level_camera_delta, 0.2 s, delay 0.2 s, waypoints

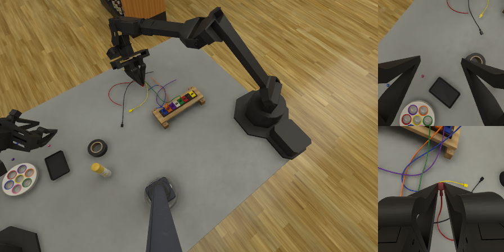R -184 576 473, 25 81 -52, -58 -31 -76, 9. L -438 519 249, 19 83 53, 93 2 -37, 66. Camera 647, 0 90 44, 100 0 0

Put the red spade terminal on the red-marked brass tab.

R520485505472431541491 L500500500500500499500
